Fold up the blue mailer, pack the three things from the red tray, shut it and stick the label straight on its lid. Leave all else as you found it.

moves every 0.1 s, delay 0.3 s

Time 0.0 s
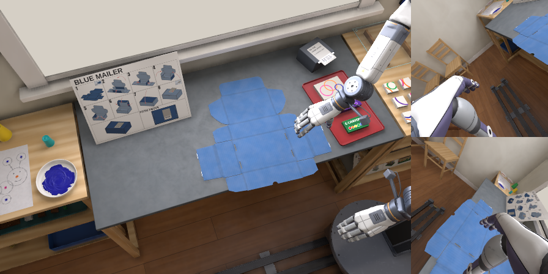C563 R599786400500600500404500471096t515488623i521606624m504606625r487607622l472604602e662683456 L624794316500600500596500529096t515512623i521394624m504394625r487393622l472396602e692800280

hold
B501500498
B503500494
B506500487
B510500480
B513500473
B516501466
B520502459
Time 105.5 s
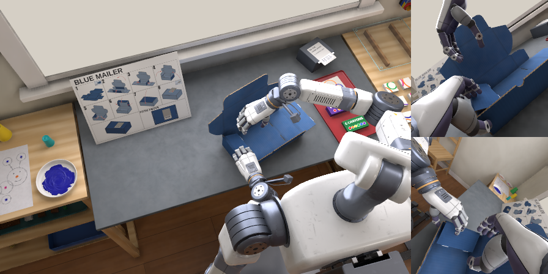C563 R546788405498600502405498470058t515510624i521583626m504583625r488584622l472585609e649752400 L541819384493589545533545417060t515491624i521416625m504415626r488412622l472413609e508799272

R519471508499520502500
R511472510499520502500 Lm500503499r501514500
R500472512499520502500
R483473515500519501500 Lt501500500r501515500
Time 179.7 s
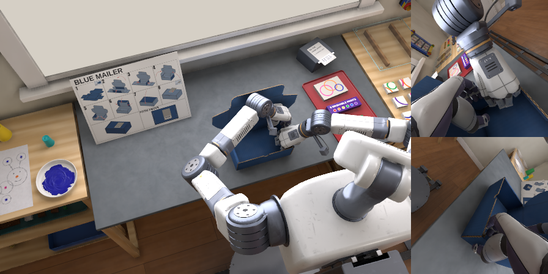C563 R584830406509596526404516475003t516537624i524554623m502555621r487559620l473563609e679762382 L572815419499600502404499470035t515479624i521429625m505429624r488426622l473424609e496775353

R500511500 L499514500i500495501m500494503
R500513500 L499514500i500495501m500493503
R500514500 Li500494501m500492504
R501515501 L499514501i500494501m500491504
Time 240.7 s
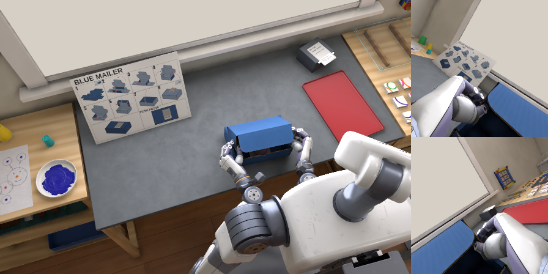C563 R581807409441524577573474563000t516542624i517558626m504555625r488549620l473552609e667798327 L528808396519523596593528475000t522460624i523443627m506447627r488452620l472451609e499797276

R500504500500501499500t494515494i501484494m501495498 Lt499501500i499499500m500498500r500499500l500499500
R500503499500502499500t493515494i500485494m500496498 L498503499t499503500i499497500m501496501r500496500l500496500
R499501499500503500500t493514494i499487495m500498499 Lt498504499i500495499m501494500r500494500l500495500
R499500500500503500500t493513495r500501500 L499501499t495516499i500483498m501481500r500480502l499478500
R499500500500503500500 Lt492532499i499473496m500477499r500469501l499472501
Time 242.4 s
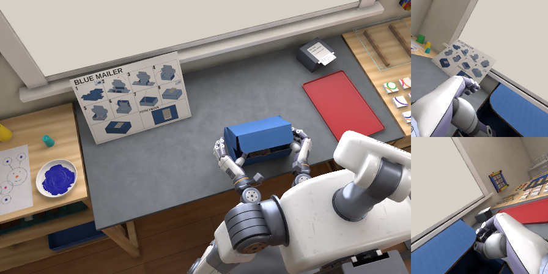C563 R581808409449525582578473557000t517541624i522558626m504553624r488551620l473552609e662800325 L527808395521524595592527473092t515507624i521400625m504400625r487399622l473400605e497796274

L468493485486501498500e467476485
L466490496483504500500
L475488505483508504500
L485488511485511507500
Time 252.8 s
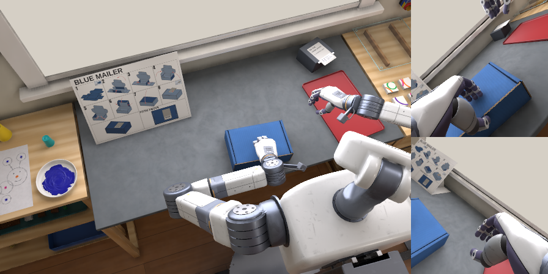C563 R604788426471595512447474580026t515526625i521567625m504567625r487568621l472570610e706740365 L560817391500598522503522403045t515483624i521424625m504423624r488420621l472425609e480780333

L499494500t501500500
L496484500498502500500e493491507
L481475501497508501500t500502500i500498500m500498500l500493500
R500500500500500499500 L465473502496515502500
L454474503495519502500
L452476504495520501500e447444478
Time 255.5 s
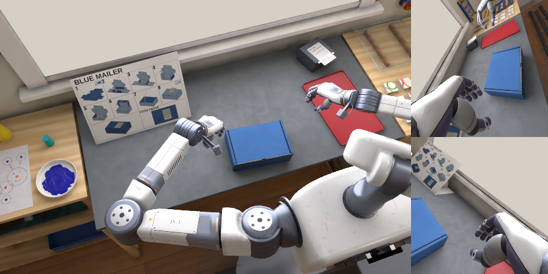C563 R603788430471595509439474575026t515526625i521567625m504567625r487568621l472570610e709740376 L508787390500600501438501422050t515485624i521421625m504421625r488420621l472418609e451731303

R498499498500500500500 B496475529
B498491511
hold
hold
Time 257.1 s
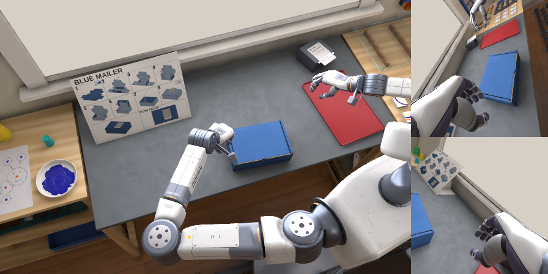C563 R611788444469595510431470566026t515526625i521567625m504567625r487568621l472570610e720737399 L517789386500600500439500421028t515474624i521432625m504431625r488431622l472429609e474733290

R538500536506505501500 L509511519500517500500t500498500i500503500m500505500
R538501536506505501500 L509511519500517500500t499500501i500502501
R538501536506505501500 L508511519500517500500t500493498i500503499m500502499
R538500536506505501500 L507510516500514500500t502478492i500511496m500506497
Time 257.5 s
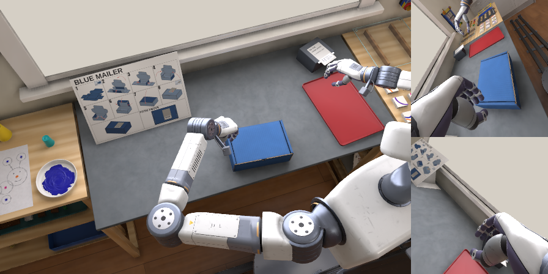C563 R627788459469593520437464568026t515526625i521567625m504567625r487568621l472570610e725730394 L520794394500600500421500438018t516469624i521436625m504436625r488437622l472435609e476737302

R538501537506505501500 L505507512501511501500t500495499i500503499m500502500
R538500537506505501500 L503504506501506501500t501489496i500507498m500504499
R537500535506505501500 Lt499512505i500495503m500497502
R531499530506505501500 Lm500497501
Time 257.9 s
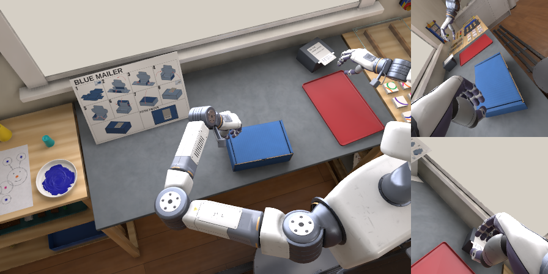C563 R642789474469590530442457569026t515526625i521567625m504567625r487568621l472570610e728727391 L523798401500600499410500457000t516458620i521443623m504441623r488438622l472435609e479742315

R524500523504503501500
R513500513502502500500
R505499506
hold
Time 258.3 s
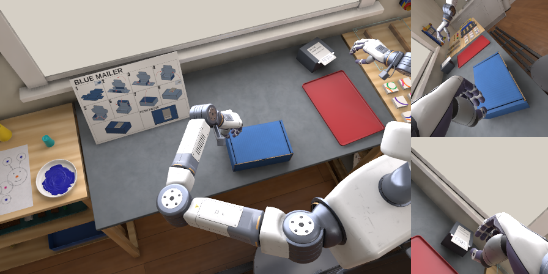C563 R656789488470587539447451569026t515526625i521567625m504567625r487568621l472570610e728727391 L524799402500600500408500460011t515466624i521440625m504439625r488438622l472435609e480742317

hold
R500500500
hold
hold
hold
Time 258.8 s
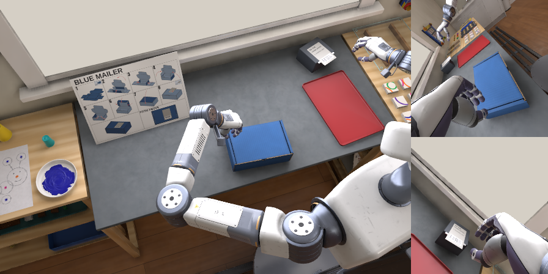C563 R658788490470587540448450569026t515526625i521567625m504567625r487568621l472570610e727726392 L524799402500600500408500460014t515468625i521439626m504438625r488438622l472435609e480742317

hold
hold
R500500499
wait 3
R496502500501499501500
R495505501502499502500
R498508501503500503500
R500508501504501502500
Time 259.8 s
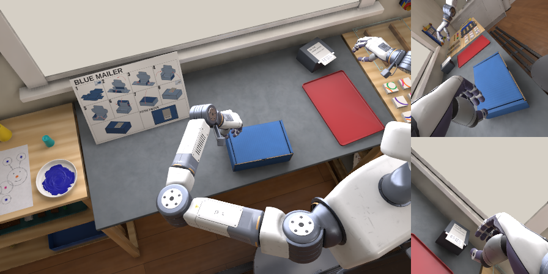C563 R658789490470587540448450569026t515526625i521567625m504567625r487568621l472570610e727726392 L524799402500600500408500460014t515468625i521439626m504438625r488438622l472435609e480742317

R500508501504501502500
R497511501505500503500
R495519503508500507500
R492528504512500510500
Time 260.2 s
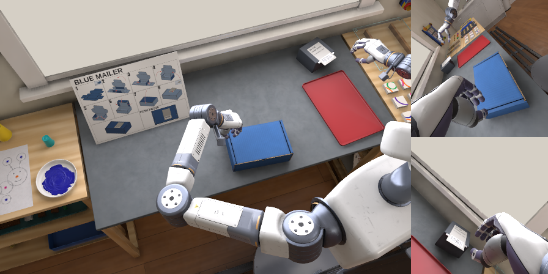C563 R657791490467584544450445567026t515526625i521567625m504567625r487568621l472570610e727731392 L524799402500600500408500460014t515468625i521439626m504438625r488438622l472435609e480742317

R491533505514500511500
R490535505515500510500
R489534504515500510500
R488534505514500511500
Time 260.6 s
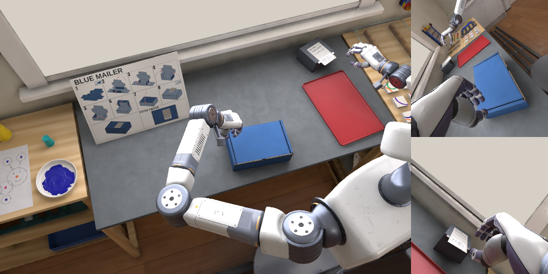C563 R654799492459574554456432559026t515526625i521567625m504567625r487568621l472570610e725741391 L524799402500600500408500460014t515468625i521439626m504438625r488438622l472435609e480742317

R485531510513500510500
R482527516510500508500
R481516520
R483507521502501501500
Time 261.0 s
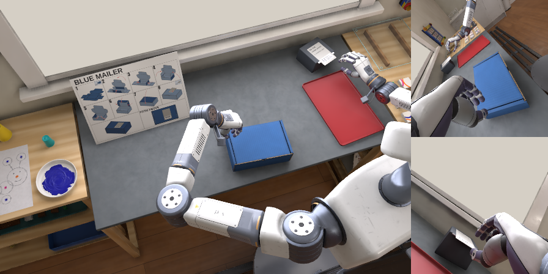C563 R650812494449555567467416544026t515526625i521567625m504567625r487568621l472570610e715760392 L524799402500600500408500460014t515468625i521439626m504438625r488438622l472435609e480742317

R486501519
R490500514
R495499508
hold
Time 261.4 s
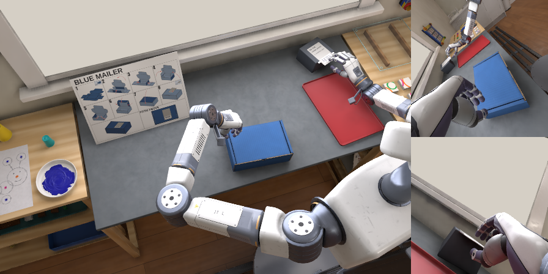C563 R642818502447547571472412537026t515526625i521567625m504567625r487568621l472570610e699771398 L524799402500600500408500460014t515468625i521439626m504438625r488438622l472435609e480742317

hold
hold
R500500500
Rt500506500i500495500m500495500r500495500l500495500
hold
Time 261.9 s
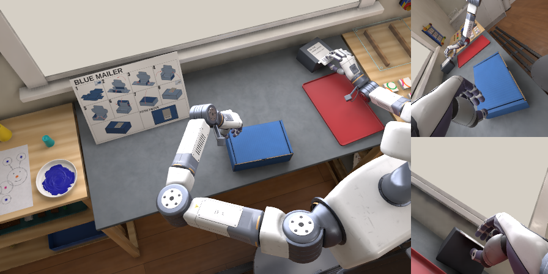C563 R640818505447547571472412538026t515526625i521567625m504567625r487568621l472570610e694771400 L524799402500600500408500460014t515468625i521439626m504438625r488438622l472435609e480742317

Rt500506500i500494500m500495500r500495500l500494499
Rt500505500i500494500m500495500r500495500l500494499
Rt500505500i500494500m500495500r500495500l500494500
Rt500505500i500494500m500495500r500495500
Rt500505500i500494500m500495500r500495500l500495500
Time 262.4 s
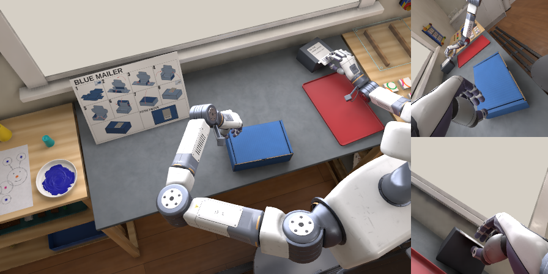C563 R640818505447547571472412538016t515532625i521562626m504563625r487563621l472565609e694771400 L524799402500600500408500460014t515468625i521439626m504438625r488438622l472435609e480742317

Rt500505500i500494500m500495500r500495500l500494500
Rt500505500i500495500m500495500r500495500l500494500
Rt500503499i500497499m500499500r500493500l500494500
Rt501514494i499492496m500498498
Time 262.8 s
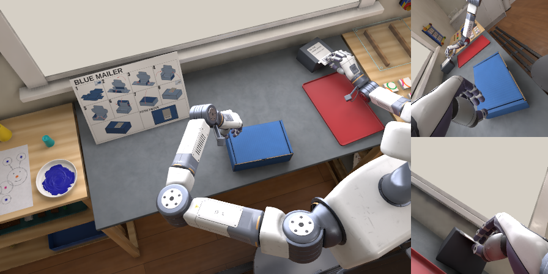C563 R640818505447547571472412538004t515537625i521555626m504557625r487557622l472559609e694771400 L524799402500600500408500460014t515468625i521439626m504438625r488438622l472435609e480742317

Rt502524489i499487493m500495496
R501500499t503529486i499485493m501494496r501495498
R506499493i499485492
R511495486t503526488i498483493m501494498r502493497l500498500
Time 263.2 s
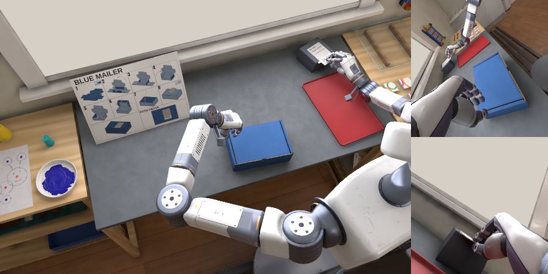C563 R640817505447547571472412537000t515538625i521552626m504554625r487551622l472552609e694771400 L524799402500600500408500460014t515468625i521439626m504438625r488438622l472435609e480742317

R517487478i498483492
R519477476
R518471477t503523489i498482492m500493496r501497499
R516466478
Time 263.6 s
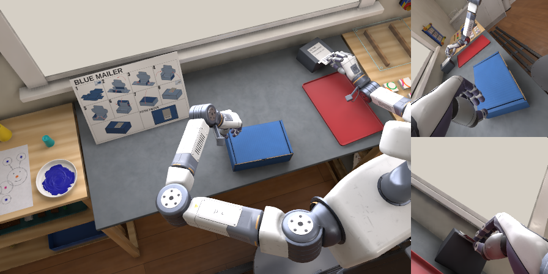C563 R641817503447547571472412537000t515542624i521553626m505553624r487551623l472550609e698771398 L524799402500600500408500460014t515468625i521439626m504438625r488438622l472435609e480742317

R516460477e539463485
R512457473
R498462467500501501500t505522490i501481491m500492496
R481472461500503501500
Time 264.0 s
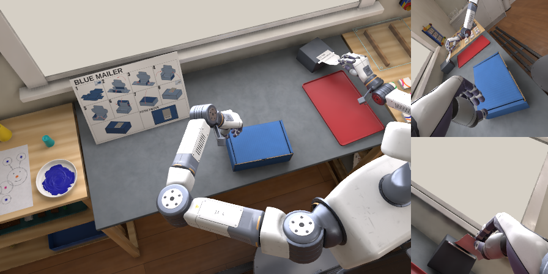C563 R649805494448547571472412538000t514544623i518553626m504554625r489545620l472549609e714762391 L524799402500600500408500460014t515468625i521439626m504438625r488438622l472435609e480742317

R467486461500505500500
R459495462500505500500i497483492e500512490
R455501462500505500500e494524491
R455501462501505500500e490530491 Le499497501
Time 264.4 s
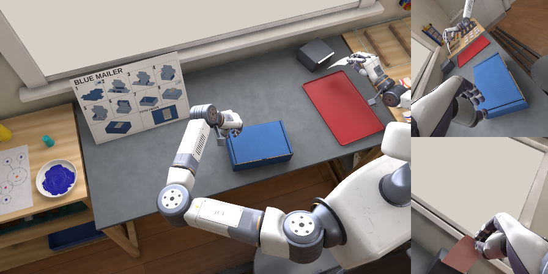C563 R649791481449547572473412539000t515544623i522552626m504554625r489545620l472549609e726749385 L524799402500600500408500460014t515468625i521439626m504438625r488438622l472435609e480742317

R455501463501505500500
R455500463500505500500
R455500463500505500500
R455501462500505500500
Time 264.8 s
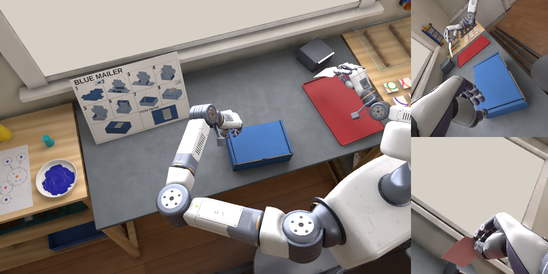C563 R632790465455547576476412541000t516543623i524552626m504554625r489545620l472549609e725756381 L524799402500600500408500460014t515468625i521439626m504438625r488438622l472435609e480742317

R456501463501505500500m501491495
R455501463500505500500
R455500463500506500500
R455501463500506500500e453537483
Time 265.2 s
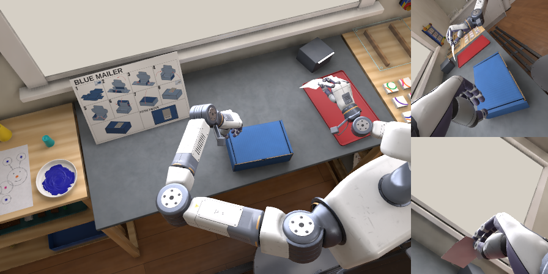C563 R614790450460547579479412542000t516543624i525552626m504554625r489545620l472549609e716773376 L524799402500600500408500460014t515468625i521439626m504438625r488438622l472435609e480741317

R455501463501505500500
R455500463500505500500i495483492m500490495
R456501462500505500500
R455500462500505500500
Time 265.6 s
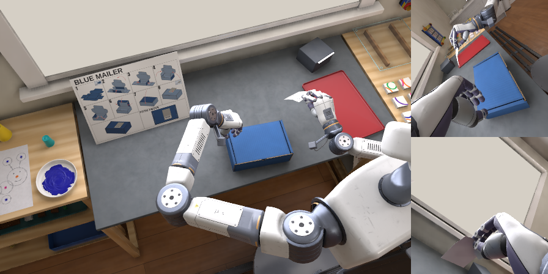C563 R596790435467547582483412544000t517543624i525551626m505554625r489545620l472549609e698790368 L524799402500600500408500460014t515468625i521439626m504438625r488438622l472435609e480741317

R455501462500505500500
R455501463500505500500e446512477
R455501463500506500500e446507478
R458500466500505500500e450503479
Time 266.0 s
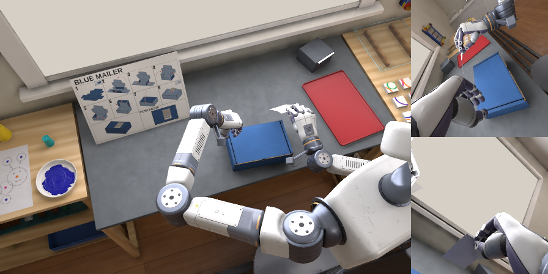C563 R578790420473547584486412545000t515544623i520553626m504553625r489545620l472549609e677801359 L524799402500600500408500460014t515468625i521439626m504438625r488438622l472435609e480741317

R465501471500504500500e459500482
R475501478500503500500e470499493
R488500489t505522490e485499501
hold
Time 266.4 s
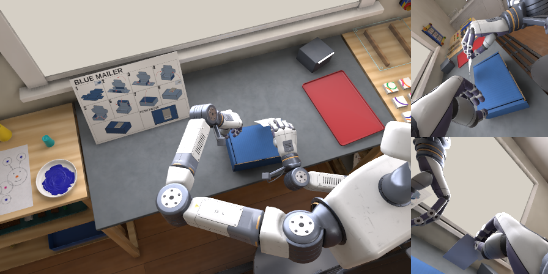C563 R560790405480547586490412546000t515544623i520553626m504553625r489545620l472549609e655804349 L524799402500600500408500460014t515468625i521439626m504438625r488438622l472435609e480741317

hold
hold
R498506502500498498500
R497512504500497496500
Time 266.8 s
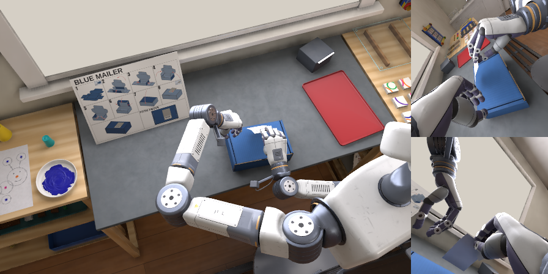C563 R554791400483547587491411546000t515544623i520553626m504553625r489545620l472549609e647804348 L524799402500600500408500460014t515468625i521439626m504438625r488438622l472435609e480741317

R498515506
R499515504500499498500
R501515497
R502514489
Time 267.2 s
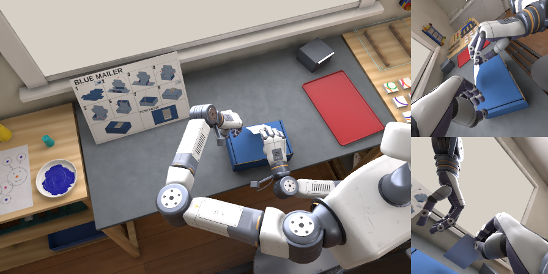C563 R553793400482547586488412545000t515544623i520553626m504553625r489545620l472549609e648804348 L524799402500600500408500460014t515468625i521439626m504438625r488438622l472435609e480741317

R503514485
R503514486t504521490i500481491 L502501500
R502515488 L513505501
R502516490 L526510502
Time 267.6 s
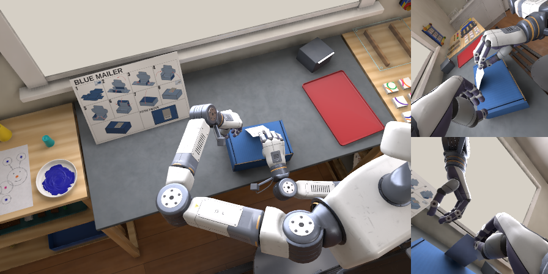C563 R554799400482547586486412545000t515544623i520553626m504553625r489545620l472549609e650804348 L524799402500600500408500460014t515468625i521439626m504438625r488438622l472435609e480741317

R502516492e502500500 L539515502
R502516493 L545517503
R501515495 L547519503
R501514495500500500500 L543521503e513511519
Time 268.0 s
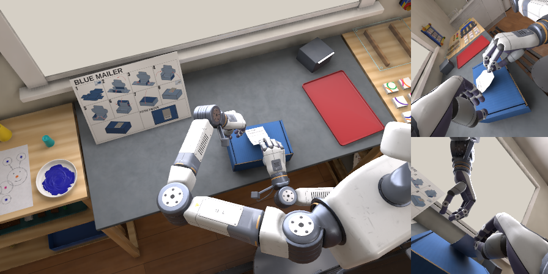C563 R554805394482547586486412545000t515543623i520553626m504553625r489545620l472549609e651804345 L529801402500600500408500460014t515468625i521439626m504438625r488438622l472435609e481743319

R501513497 L530523502
R502513499t504520491m501489494 L518523503
R502511501 L507521502
R501505502t503523490i499482492 L502518501i500498500
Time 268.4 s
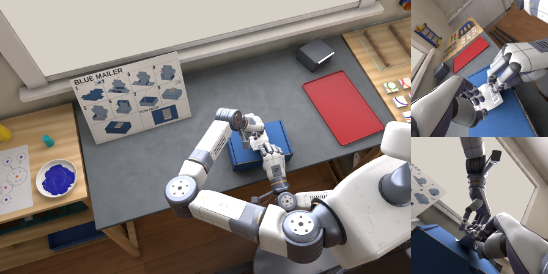C563 R555810392482547587486412545000t515544623i520553626m504555625r489545620l472549609e651804345 L547809403499600500408499460014t515468625i521439626m504438625r488438622l472435609e486747326

Rt502527487i500485494m500497499 L499512500i500497500
Rr500496498
Rm500498499 Lt498499499
R498500501t500528486i492485492 L499511499t498499500
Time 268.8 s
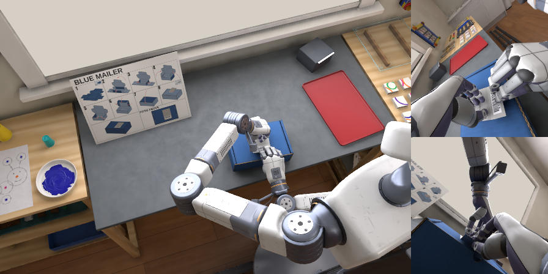C563 R555814391482547586486412545000t517541624i521551625m505550623r488548622l472549609e651804344 L552815404500600500408500460014t516469625i521440625m504438625r488438622l472435609e488751328

Li500499501
Rt500514495i496492497m500499500r501498499 Lt499498500
Rt502499500i509499500r500499500 Lt500491498i500503500m500502500
Rt502497501i511501501m500501500r500501500l500502500 Lt500485495i500506498m500503499
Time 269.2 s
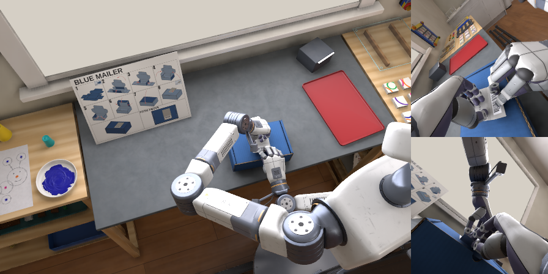C563 R555814391482547586486412545000t517541624i525551626m505550624r487548622l472549609e651804344 L552815404499600501408499460015t516469624i521439625m504439625r488438622l472435609e489751328

Rt501495500i506503500m500504500r500504500l500505500 Lt500486496i500505498
Rt500490500i503512500m500511500r499517501l499511500 Lt500495499i500502499
Rt498488500i499515500m500510501r500515501l499514501 Lt499511503i500495502m500495502
Rt497489499i495510499m500508501r501510499l500510500
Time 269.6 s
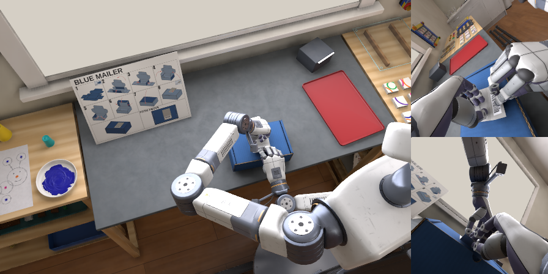C563 R555814391482547586486412545000t518539625i527552626m505551624r487549622l472549609e651804344 L552815404500600501408500460008t516464623i521441625m504441624r488438622l472435609e489751328

Rt496490500i495503500m499504501l500507500 Lt499510503i500494503m500494503
Rt496490500i495499500l501504499 Lt499509502i500494502m500494502
Rt496490501 Lt499509502m500494502
R500502499t496490501i498499499 Lt499509502i501493502m499495502
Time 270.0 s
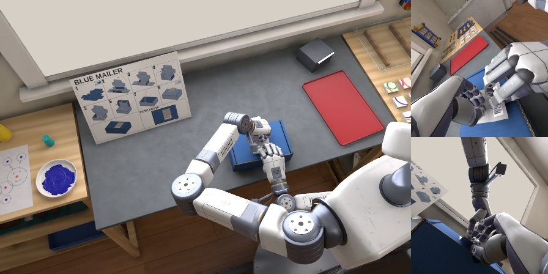C563 R555813392482547587486412545016t518533624i527565626m505562625r487564622l472563610e650804345 L553815404501600501408501460005t516462622i521441624m504441624r488438622l472435609e489751328

R500501499t496490501 Lt499509502m499495502
Rt496490502 Lt499509502i501493502
R501500500t496490502i499500500 Lt499509502i501492502m500496502
R501500500 Lt499510503m500496503
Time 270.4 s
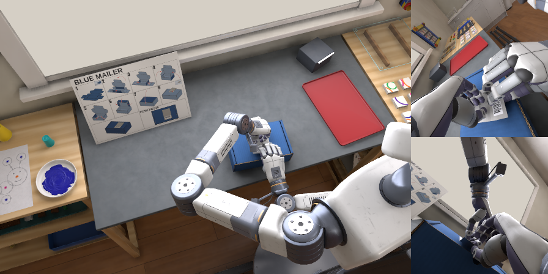C563 R555813392482547587486412545018t516531623i522564626m504563625r488564621l473566609e650804345 L552815404500600501408501460010t515465623i521441625m504439624r488438622l472435609e489751328

R501500500t496492502
R501501498 Lt499510503
R502501495 Li500494502
R503501492t496495500 Lt499511502
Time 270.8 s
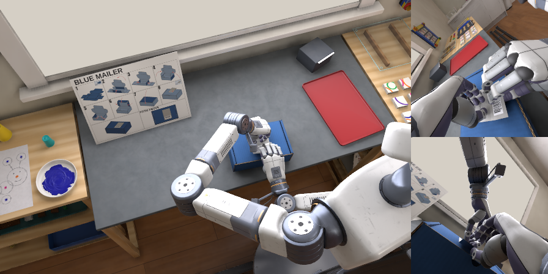C563 R555812391482547587486412545021t515527624i521564625m504563625r488564621l473567609e650804344 L552815404500600501408501460012t515466624i521440625m504438625r488438622l472435609e488751328

R503501488t496495500
R503501486t498496500 Lt498511501i499495501
R502501487t500498500 Lt499510501
R502501487t501499500 Li499496501
